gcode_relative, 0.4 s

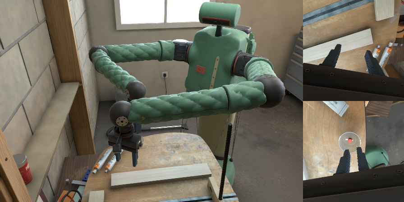R 743 -58 90, 0 0 -100, -37 -93 0, 18. L 949 70 134, 0 1 -100, 26 -96 0, 60. Camera 1382 533 771, -67 -53 -52, -62 79 -1

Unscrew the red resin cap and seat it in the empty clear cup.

T1 G91 G1 X-37.3 Y-20.1 Z43.5 A-0.3 B-0.2 C0.0 S59.5
T2 G91 G1 X-0.6 Y0.0 Z0.6 A0.0 B-0.1 C0.1 S59.7
